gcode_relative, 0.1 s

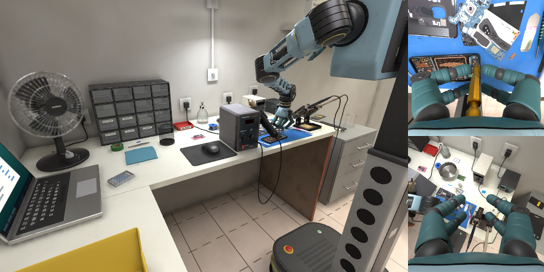R 470 -222 1168, 58 27 -77, 42 -91 0, 35, tips 19 -26 131, 19 26 131, -19 26 131, -19 -26 131. L 422 -32 788, 1 0 -100, 4 -100 0, 13, tips 19 15 109, 19 -14 109, -19 -14 109, -19 14 109. Base. Camera -353 844 1214, 82 -41 -39, -46 -89 -2

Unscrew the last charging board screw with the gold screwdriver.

T1 G91 G1 X0.0 Y0.0 Z0.0 A0.0 B0.0 C0.0 S34.4
T2 G91 G1 X1.8 Y3.1 Z0.1 A0.0 B0.0 C-11.8 S13.3
